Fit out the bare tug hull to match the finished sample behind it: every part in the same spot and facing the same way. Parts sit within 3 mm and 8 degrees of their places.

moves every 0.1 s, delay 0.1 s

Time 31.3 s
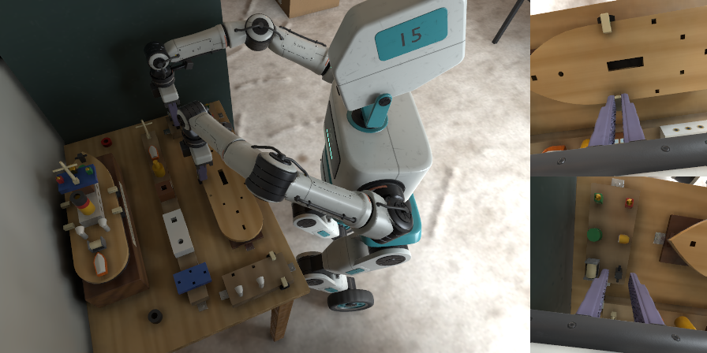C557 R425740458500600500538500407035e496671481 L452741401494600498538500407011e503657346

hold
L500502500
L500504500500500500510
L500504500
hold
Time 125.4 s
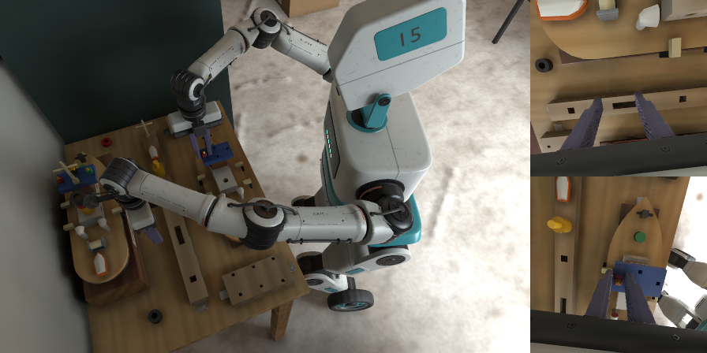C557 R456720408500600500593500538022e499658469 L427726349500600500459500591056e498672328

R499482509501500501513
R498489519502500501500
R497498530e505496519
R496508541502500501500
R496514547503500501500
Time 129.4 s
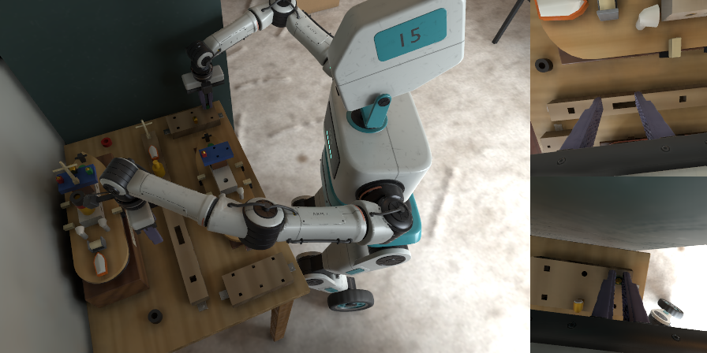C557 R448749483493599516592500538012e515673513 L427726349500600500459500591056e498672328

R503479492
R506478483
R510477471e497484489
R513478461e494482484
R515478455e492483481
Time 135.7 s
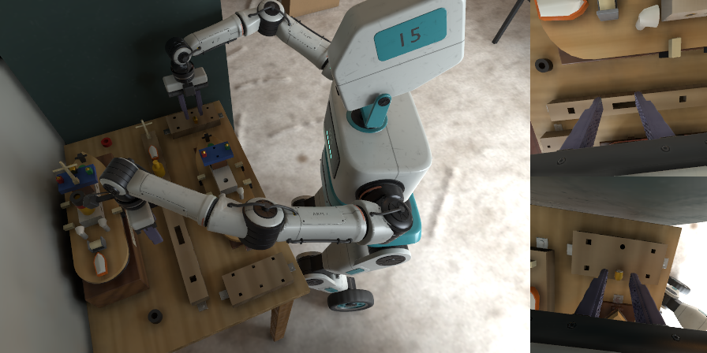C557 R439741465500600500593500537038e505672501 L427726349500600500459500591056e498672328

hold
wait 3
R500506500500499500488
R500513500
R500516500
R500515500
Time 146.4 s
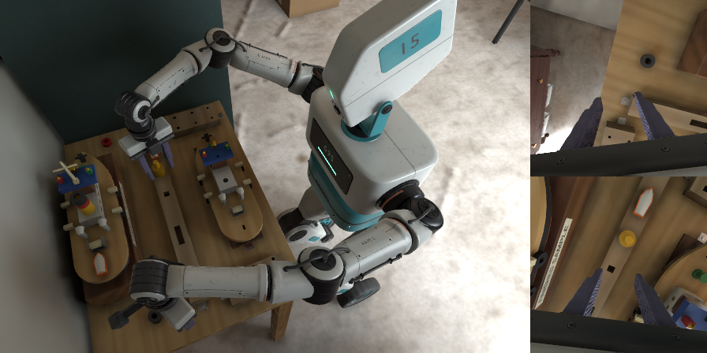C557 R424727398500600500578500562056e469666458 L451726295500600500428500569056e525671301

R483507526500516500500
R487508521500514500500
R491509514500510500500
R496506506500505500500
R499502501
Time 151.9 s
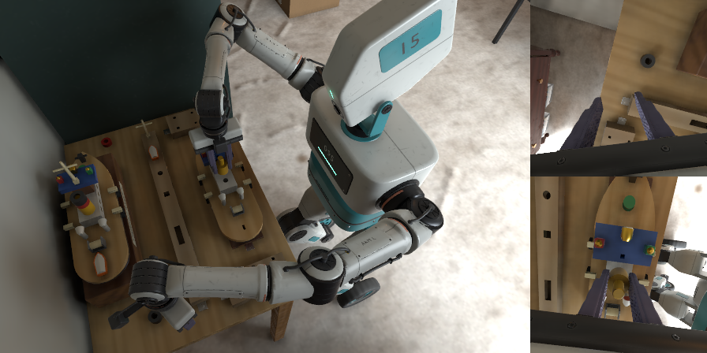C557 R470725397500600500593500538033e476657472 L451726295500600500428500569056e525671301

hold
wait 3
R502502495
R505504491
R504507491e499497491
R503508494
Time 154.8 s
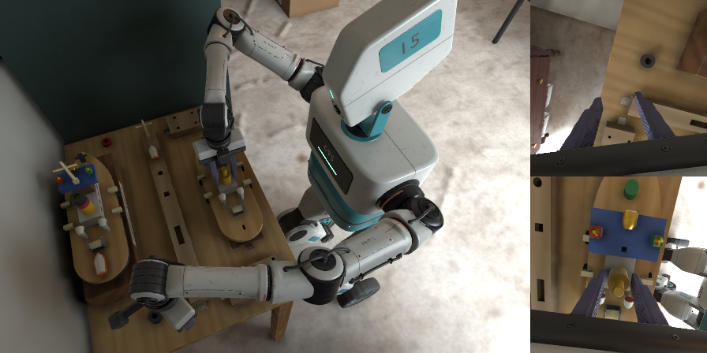C557 R471731394500600500593500538043e474658469 L451726295500600500428500569056e525671301

R499463500500499500500
R496461502501497501500e510485499
R491465505502496502500
R480473509502495503500
R470482514502493504513
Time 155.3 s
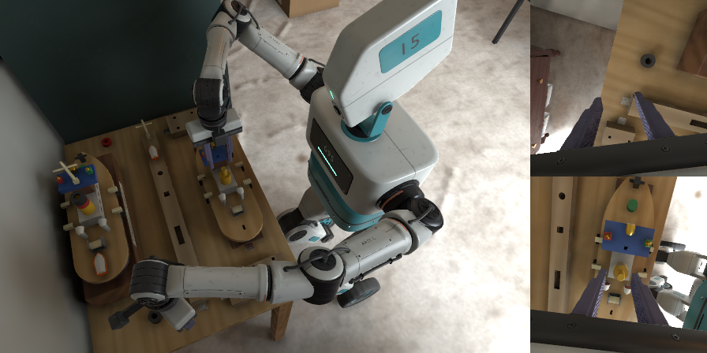C557 R468712395498600501591501542043e479652469 L451726295500600500428500569056e525671301

R460492520502492505500
R453500523503492505500
R450506525504492505500e497508508
R451510524504491506500
R451513524504491506500
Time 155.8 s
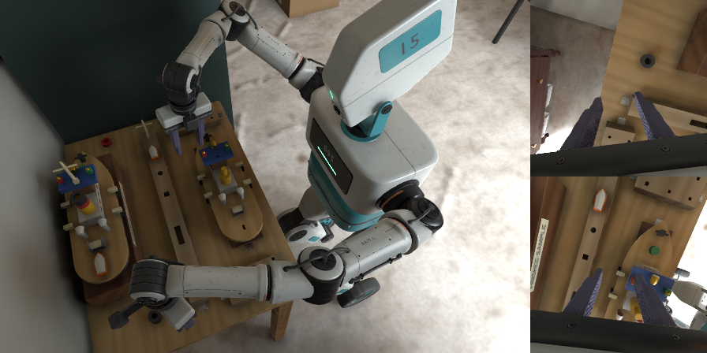C557 R445710407489599505583506555056e478655473 L451726295500600500428500569056e525671301

R451514524504491506500
R451514524504491506500
R451513524504491506500
R451514524504491506500
R451514524505491506500e496508498
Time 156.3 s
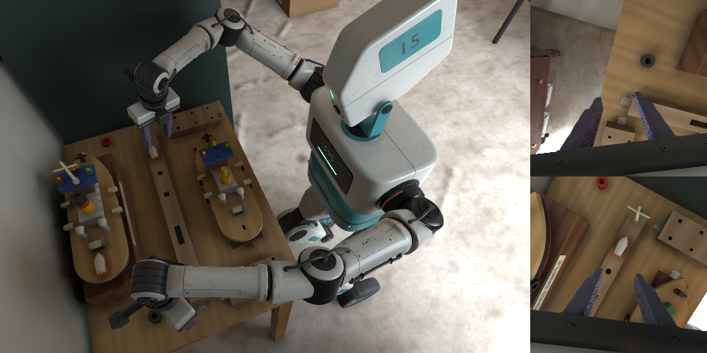C557 R421717419480597509573509568056e475662475 L451726295500600500428500569056e525671301

R451513523505492506500e495507495
R451513523505492505500e494509493
R451514523505491505500
R451514523505491506500
R451515523505491506500
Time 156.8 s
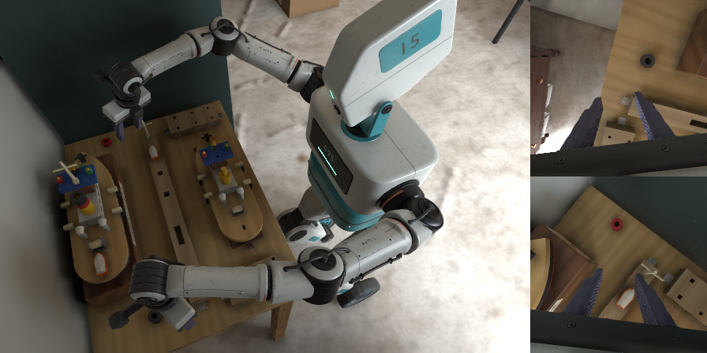C557 R392725433469594514559508581056e471667472 L451726295500600500428500569056e525671301

R451517522506492506500
R453521521506492505500
R456524519506492505500
R464529516505492505500
R472531512505493505500
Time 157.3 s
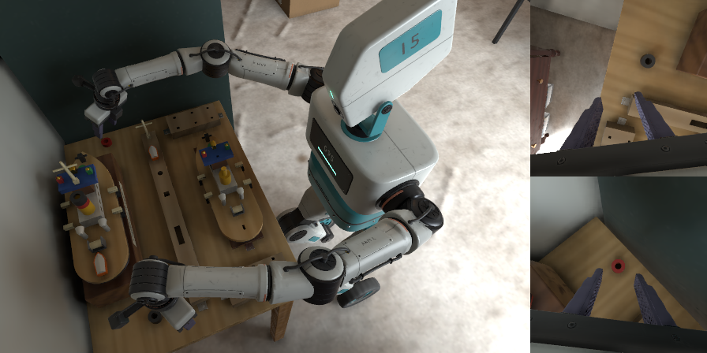C557 R367736445460590518545503589056e466677460 L451726295500600500428500569056e525671301

R482527506504495504500
R491521501503496503500
R496512499
hold
hold
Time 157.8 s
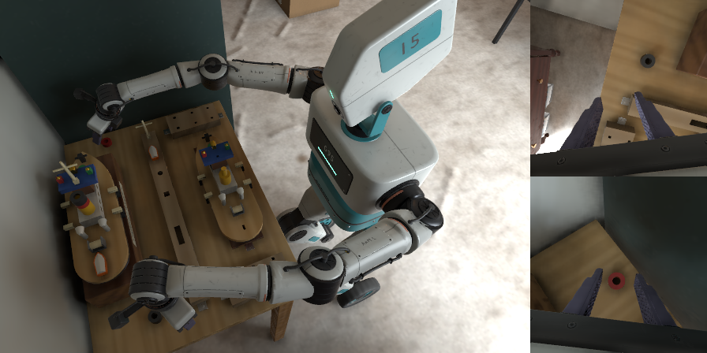C557 R361747448454587520539499592056e464686457 L451726295500600500428500569056e525671301

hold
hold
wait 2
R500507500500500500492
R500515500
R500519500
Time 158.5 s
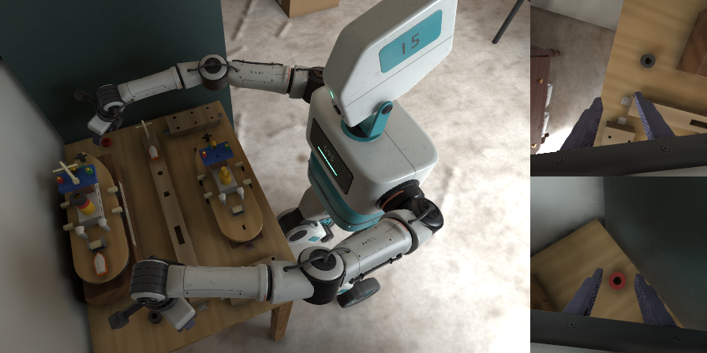C557 R361748448454587520539500592056e464687457 L451726295500600500428500569056e525671301

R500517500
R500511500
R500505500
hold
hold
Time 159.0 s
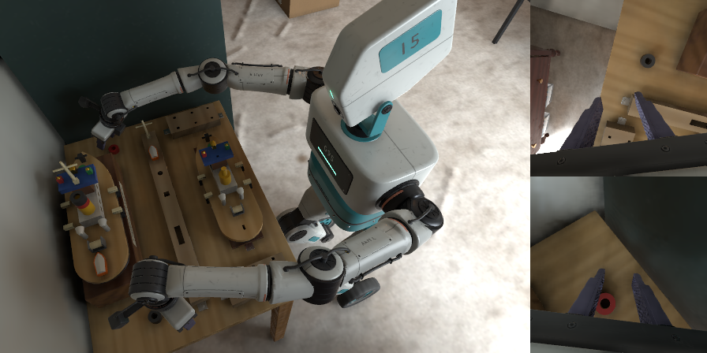C557 R361755448454587520539500592048e463690457 L451726295500600500428500569056e525671301

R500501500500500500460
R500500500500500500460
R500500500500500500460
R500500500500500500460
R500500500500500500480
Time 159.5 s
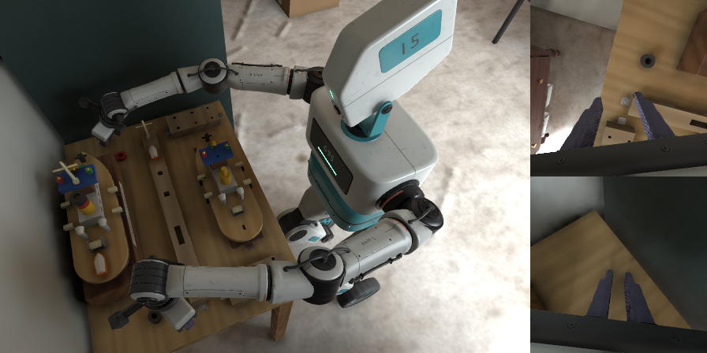C557 R361756448454587520539500592009e463690457 L451726295500600500428500569056e525671301

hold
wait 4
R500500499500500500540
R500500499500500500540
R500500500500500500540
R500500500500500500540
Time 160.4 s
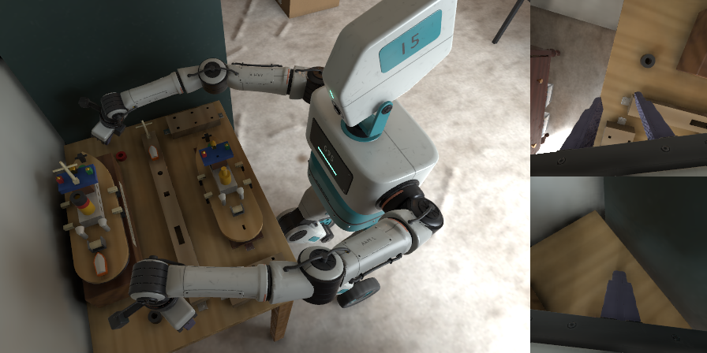C557 R361755448454587520539500592000e463690457 L451726295500600500428500569056e525671301

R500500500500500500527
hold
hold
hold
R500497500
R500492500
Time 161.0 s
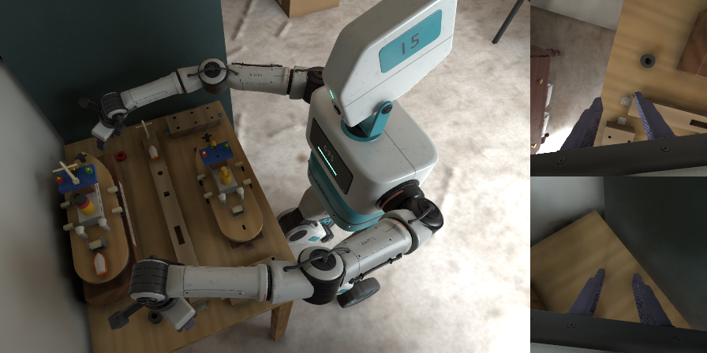C557 R361755448454587520539500592048e463690457 L451726295500600500428500569056e525671301

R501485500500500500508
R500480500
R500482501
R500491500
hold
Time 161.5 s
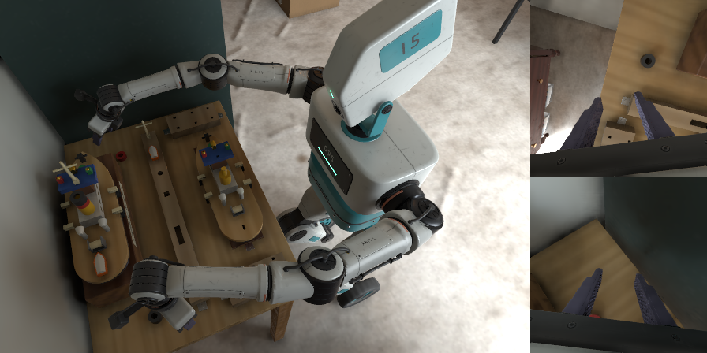C557 R361747448454587520539500592056e464686457 L451726295500600500428500569056e525671301

hold
R500500500
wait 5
R501493499498502499494
R504485498496504498500
R511476496494507497500
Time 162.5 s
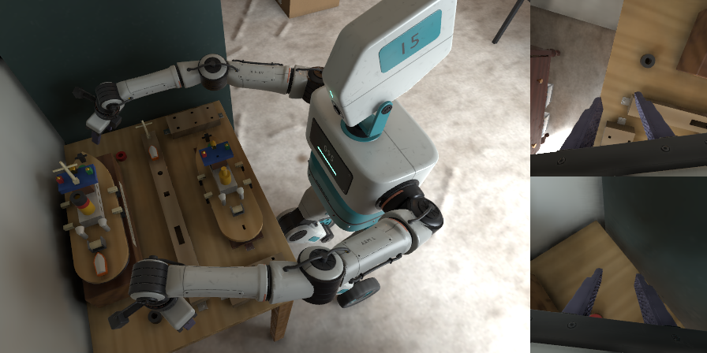C557 R361745447455587519540501591056e464686456 L451726295500600500428500569056e525671301

R519472494493510495500
R528470490492512494500
R535471486491513493500
R540474485491514493500
R543478484491515492500
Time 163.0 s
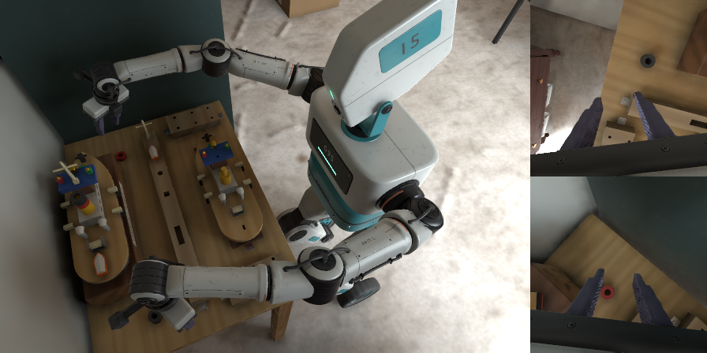C557 R375730442467594513559509581050e466676460 L451726295500600500428500569056e525671301

R545482484492515491500e509482516
R546485483493514491500
R544493484494513492500
R539502485494513492500
R531514489494512492500
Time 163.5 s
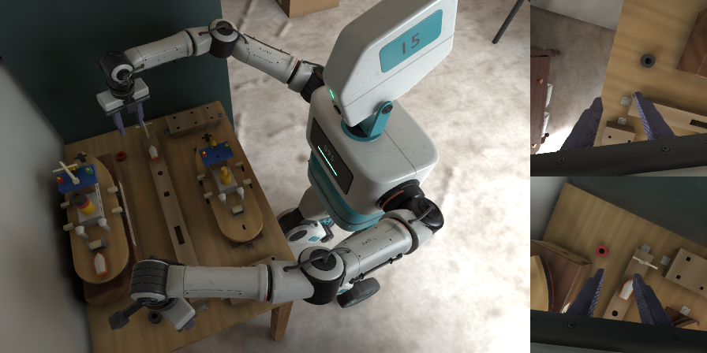C557 R399723433483598507579509561050e470668471 L451726295500600500428500569056e525671301

R523524491495511493500
R514534495496512492500
R507538497496512492500
R503533498497509494500
R502522499498506496500
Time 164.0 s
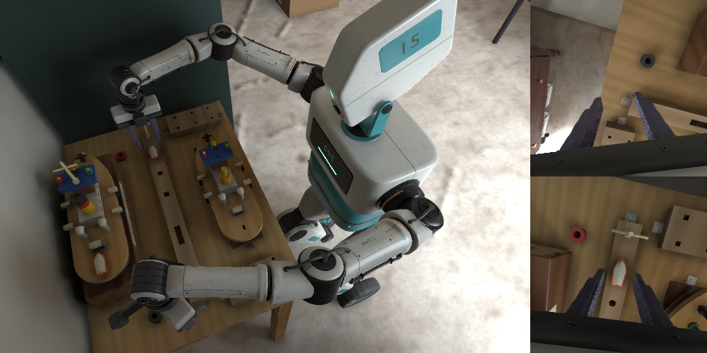C557 R407736430496600502590503544050e470673474 L451726295500600500428500569056e525671301

R501510500499504498500
R500503500
hold
hold
R500500500
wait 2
R500506500499499500488
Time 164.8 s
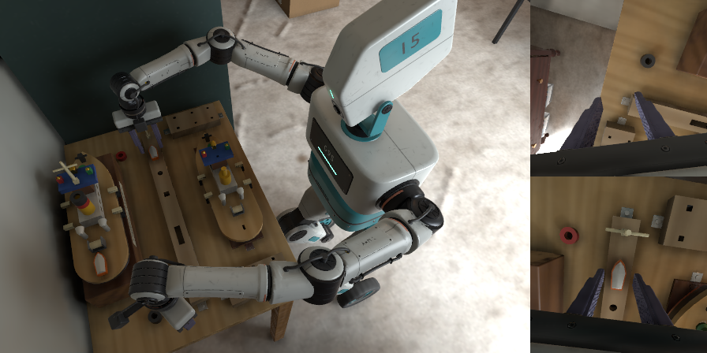C557 R408742430500600500593500538050e469676474 L451726295500600500428500569056e525671301

R500512500
R500515501
R500514500
R500510500
R500505500
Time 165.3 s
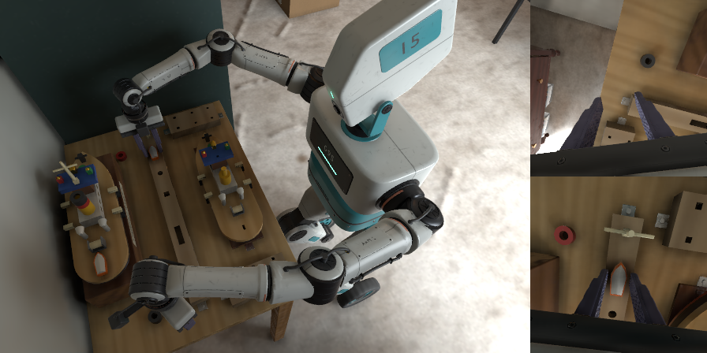C557 R408748430500600499592500538038e468679475 L451726295500600500428500569056e525671301

R500502500
hold
R500500500500500500462
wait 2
R500500500
hold
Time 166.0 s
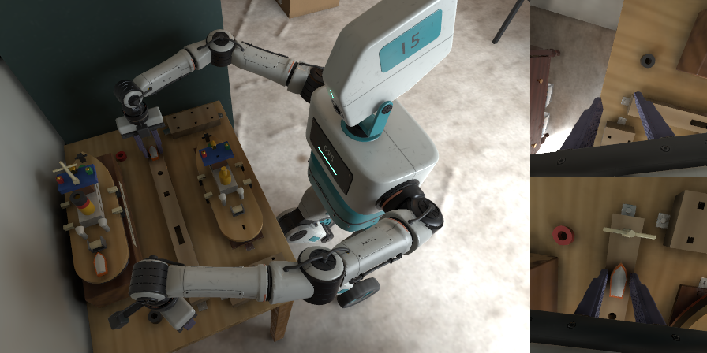C557 R408749430500600499592500538034e468679475 L451726295500600500428500569056e525671301

hold
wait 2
R500493500
R501484500
R503474497
R507467494e503483496
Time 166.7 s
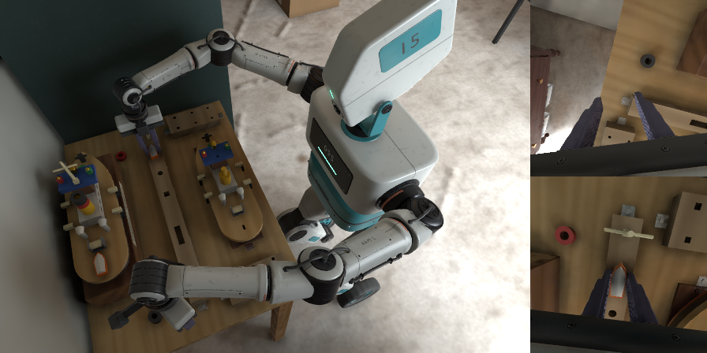C557 R408746430500600499592500538027e469678475 L451726295500600500428500569056e525671301

R516466487
R524467480
R531472474
R535476470
R537481468
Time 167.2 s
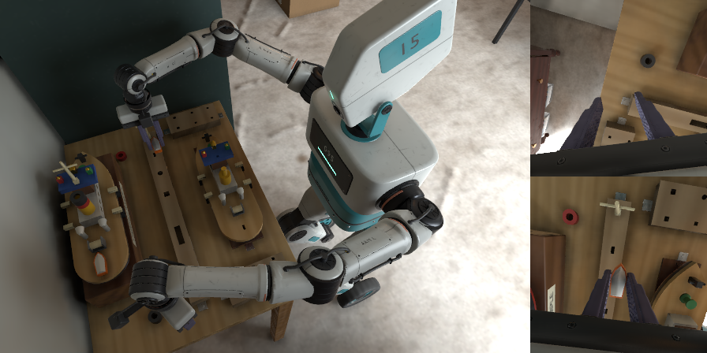C557 R418729421499600500592501538027e471669475 L451726295500600500428500569056e525671301

R539484467
R540486466e503486491
R539488466e503484487
R539488467
R540488467
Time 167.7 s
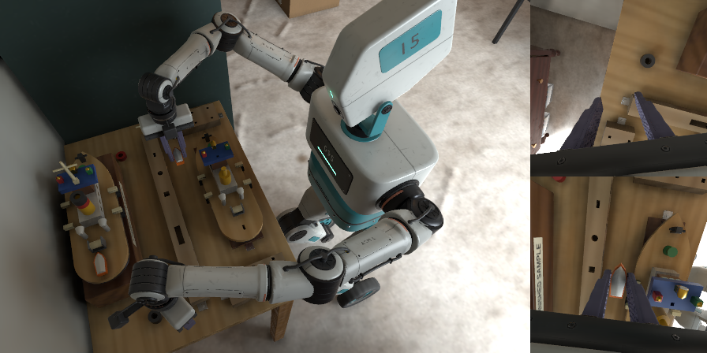C557 R439720404499600500592501538027e473662470 L451726296500600500428500569056e525671301

R540489466
R540490466
R540492466
R540495466e505487473
R539499466e506487472
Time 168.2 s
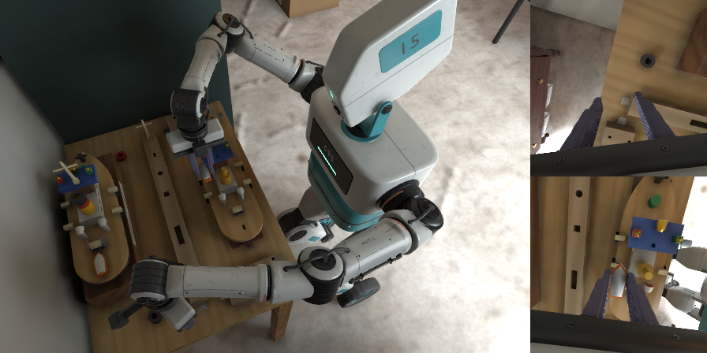C557 R461714385499600500592500538027e474655459 L451726295500600500428500569056e525671301

R538503468
R532511473
R525518479
R516526486
R509530492
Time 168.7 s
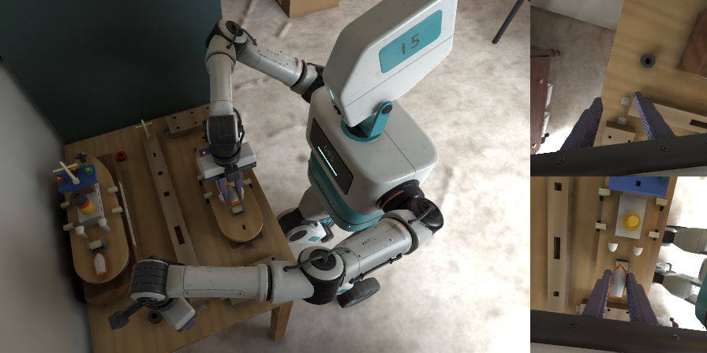C557 R480718370500600500592500538027e476652445 L451726295500600500428500569056e525671301

R504528496
R501521499
R500511500
R499503500500501500500
hold
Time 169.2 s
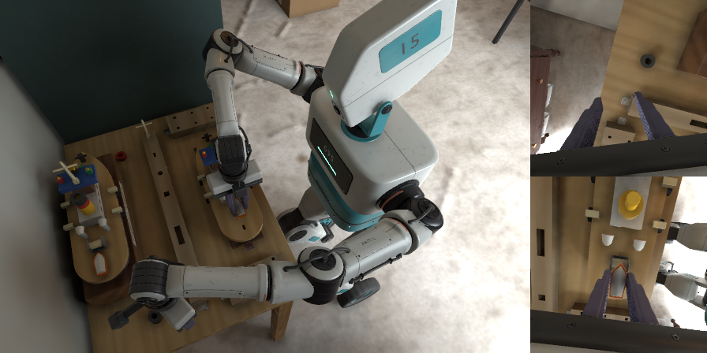C557 R482731367500600500592500538027e474656442 L451726295500600500428500569056e525671301

hold
hold
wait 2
R505504489
R509509480e503500479
R508515480e503502479
